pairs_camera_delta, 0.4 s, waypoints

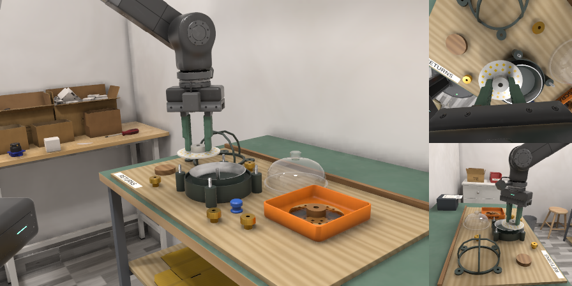R -34 3 821, 4 97 25, 98 1 -19, 31. Camera 298, -5 -97 -24

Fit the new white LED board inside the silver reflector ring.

position x=+39 y=+22 z=-38 rotation rx=-0.1 ry=+0.1 rz=-0.1 grip=-5
